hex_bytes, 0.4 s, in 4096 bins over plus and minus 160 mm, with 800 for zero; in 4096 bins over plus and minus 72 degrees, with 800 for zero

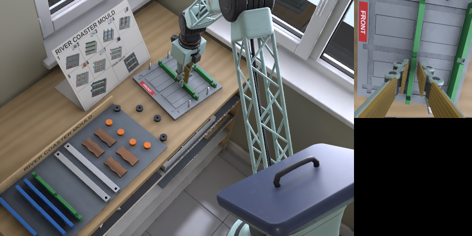R 156 1427 1161, 0 100 0, 75 0 66, 21. Camera 2289, 8 83 56, 100 -9 0

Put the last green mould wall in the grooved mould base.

77C51E6A08038067F3E16
